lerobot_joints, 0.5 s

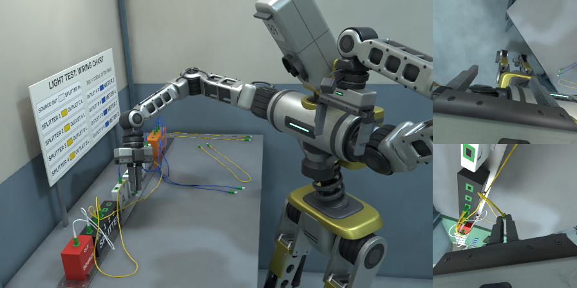R joints 111 69 -122 94 118 -58 100, 474 -317 135, 19 42 -89, -98 -2 -22, 7. L joints 152 57 -82 135 -27 100 -92, 158 176 387, 8 -5 -100, -1 -100 5, 110. Torso joints 448. Base. Camera 792 742 726, -46 -80 -39, -86 51 -3
{"right_j1.pos": 110.7, "right_j2.pos": 69.0, "right_j3.pos": -122.5, "right_j4.pos": 94.4, "right_j5.pos": 118.4, "right_j6.pos": -57.7, "right_j7.pos": 99.9, "right_grip.pos": 7, "left_j1.pos": 152.3, "left_j2.pos": 57.4, "left_j3.pos": -82.3, "left_j4.pos": 134.9, "left_j5.pos": -26.5, "left_j6.pos": 100.3, "left_j7.pos": -92.1, "left_grip.pos": 100, "t1.pos": 448.1, "forward.pos": 0.0, "left.pos": 0.0, "turn_left.pos": 0.0}

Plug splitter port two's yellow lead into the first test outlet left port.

{"right_j1.pos": 114.1, "right_j2.pos": 56.2, "right_j3.pos": -123.8, "right_j4.pos": 84.8, "right_j5.pos": 97.7, "right_j6.pos": -75.1, "right_j7.pos": 134.9, "right_grip.pos": 0, "left_j1.pos": 152.3, "left_j2.pos": 57.4, "left_j3.pos": -82.3, "left_j4.pos": 134.9, "left_j5.pos": -26.6, "left_j6.pos": 100.4, "left_j7.pos": -92.1, "left_grip.pos": 100, "t1.pos": 448.2, "forward.pos": 0.0, "left.pos": 0.0, "turn_left.pos": 0.0}
